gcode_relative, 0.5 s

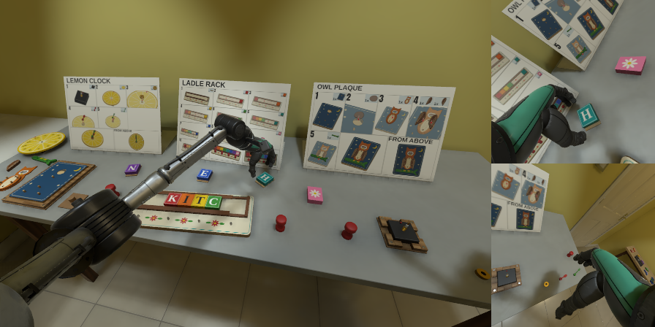R 421 -411 270, -1 0 -100, 69 -72 -1, 96, tips 15 -12 123, 21 106 124, 4 106 125, -13 107 122, -28 104 102. L 659 78 53, 0 -1 -100, -83 56 -1, 62, tips 15 -8 124, 23 -86 126, 7 -85 125, -10 -40 66, -22 -39 59. Base. Head 11 32. Camera 149 18 494, 76 17 -63, 20 -98 -3

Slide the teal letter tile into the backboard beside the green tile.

T2 G91 G1 X-3.4 Y-13.4 Z-25.5 A1.3 B0.4 C-1.9 S56.2
T2 M100 (thumb) -0.1 -6.3 0.0
T2 M100 (index) 0.0 3.7 0.0
T2 M100 (middle) 0.0 5.7 0.0
